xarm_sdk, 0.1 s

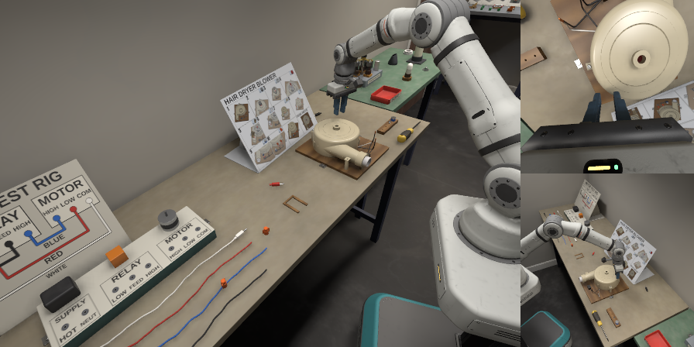R 490 -498 128, 1 0 -100, 66 75 0, 22. Base. Camera 395 580 701, 31 -70 -64, -94 -33 -8
arm.set_servo_cartesian([490.4, -498.0, 128.1, 179.8, 0.5, 138.4])
arm.set_gripper_position(169)
base.move(0.0, 0.0, 0.0)

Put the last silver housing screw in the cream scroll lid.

arm.set_servo_cartesian([448.4, -523.8, 128.8, 179.8, 0.5, 123.4])
